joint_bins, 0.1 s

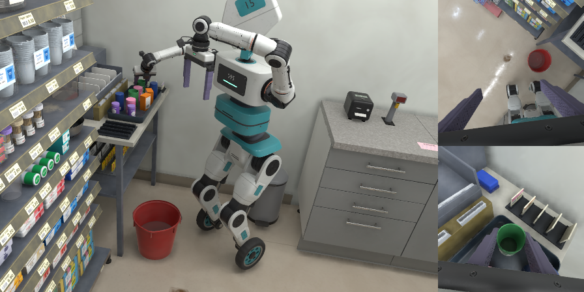R joints 91 110 -104 108 -132 88 -74, 221 -725 80, -14 -61 -78, -98 22 0, 55. L joints 143 20 -114 79 -42 98 -128, 428 107 381, 0 0 -100, 0 -100 0, 128. Torso joints 325. Base. Camera 1307 1252 952, -59 -64 -49, -78 62 12

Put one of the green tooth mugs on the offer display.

134 129 129 129 128 133 124 99 128 128 128 128 128 128 128 255 128 128 128 128
